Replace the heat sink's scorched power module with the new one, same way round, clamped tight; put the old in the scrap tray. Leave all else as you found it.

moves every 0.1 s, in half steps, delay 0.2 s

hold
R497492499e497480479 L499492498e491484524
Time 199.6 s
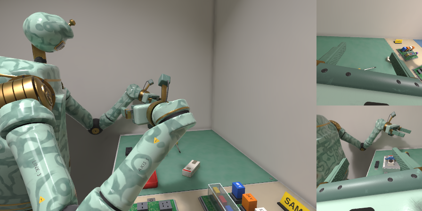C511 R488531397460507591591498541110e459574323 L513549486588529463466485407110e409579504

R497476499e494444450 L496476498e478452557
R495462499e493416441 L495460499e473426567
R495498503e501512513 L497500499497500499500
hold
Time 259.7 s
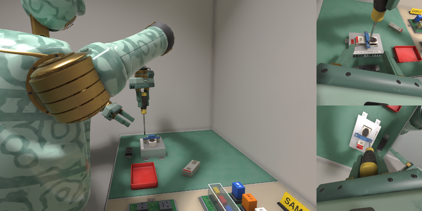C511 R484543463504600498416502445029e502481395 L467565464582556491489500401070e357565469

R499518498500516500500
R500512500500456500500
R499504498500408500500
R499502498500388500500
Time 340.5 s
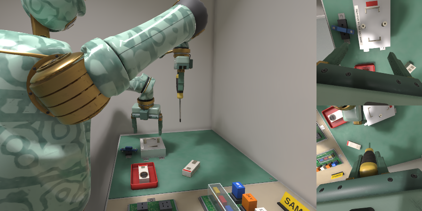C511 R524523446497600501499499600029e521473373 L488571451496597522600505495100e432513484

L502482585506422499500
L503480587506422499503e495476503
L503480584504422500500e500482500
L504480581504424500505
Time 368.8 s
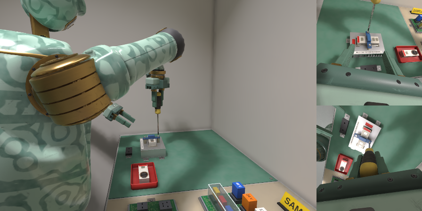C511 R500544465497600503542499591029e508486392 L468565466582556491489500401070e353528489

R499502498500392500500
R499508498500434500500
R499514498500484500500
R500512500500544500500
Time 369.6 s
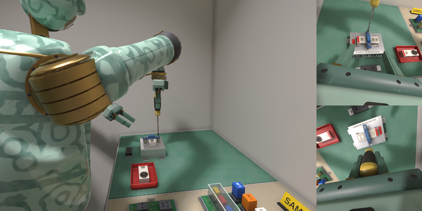C511 R500545465496600502526499597029e508487392 L468565466582556491489500401070e353528489

R500506500500616500500
R500504500500618500500
R500504500500618500500
R500504500500616500500
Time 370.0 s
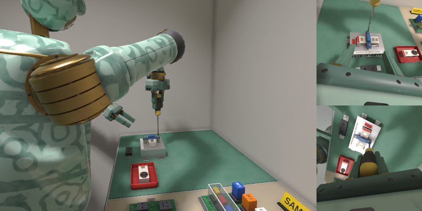C511 R500545465498600505585499552029e510486391 L468565466582556491489500401070e353528489

R500504500500616500500
R498504501499618498500
R498504501499618498500
R500504500502618499500
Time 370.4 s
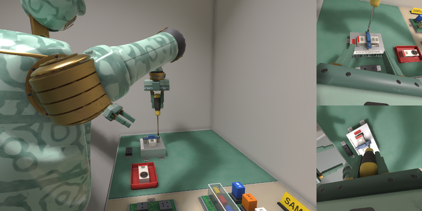C511 R500545465503600506595499469029e509486391 L468565466582556491489500401070e353528489

R500504500502616499500
R500504500502616499500
R500504500502618499500
R500504500502618499500
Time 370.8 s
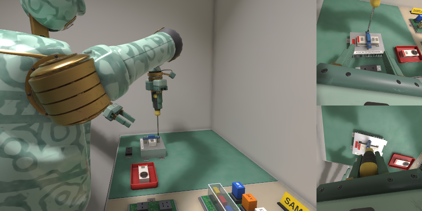C511 R500545465506600502527500404029e507486393 L468565466582556491489500401070e353528489

R501504502502618499500
R501504502499618498500
R500504500499618498500
R500504500501616497500
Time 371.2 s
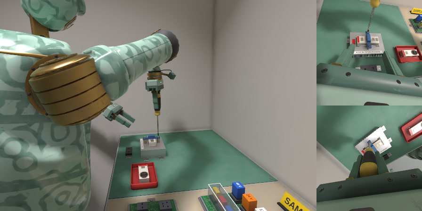C511 R500545465506600498444501417029e504487395 L468565466582556491489500401070e353528489

R502504499502608499500
R502504499502568499500
R500504500499526498500
R500504500499506498500
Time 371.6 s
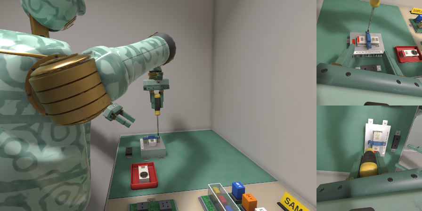C511 R500545465503600496403502475029e504488395 L468565466582556491489500401070e353528489

hold
hold
R503494501500504500500
R501486502500500500500
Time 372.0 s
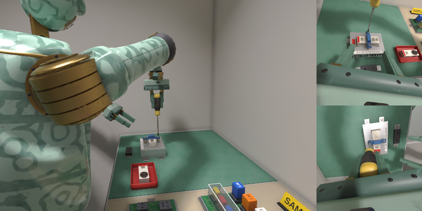C511 R500545465503600496403502477029e503488395 L468565466582556491489500401070e353528489

R500486500502458499500
R499492498502410499500
R501496497500388500500
R502498499500384500500
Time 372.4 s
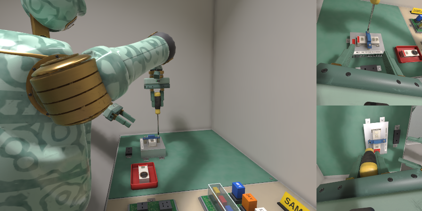C511 R500544465504600496410502457029e503486395 L468565466582556491489500401070e353528489

R500498500500384500500
R499498498500384500500
R500498500501386502500
R500500500501384502500
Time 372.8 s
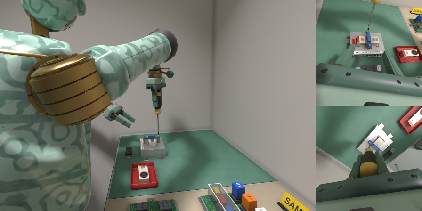C511 R500543465507600500475501403029e505485393 L468565466582556491489500401070e353528489

R499500498501384502500
R499498498500384500500
R497498499500384500500
R498498501501384502500
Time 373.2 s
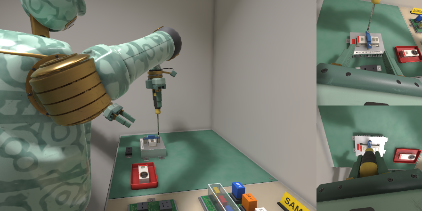C511 R500544465505600504558500419029e508484391 L468565466582556491489500401070e353528489

R500500500501384502500
R501500497500384500500
R499498498500384500500
R499498498500384500500
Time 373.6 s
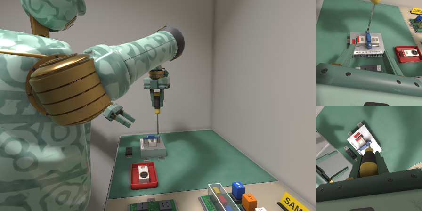C511 R500544465501600506600499492029e509485391 L468565466582556491489500401070e353528489

R499498498501384502500
R500498500501382502500
R499498498500382500500
R499500498500384500500
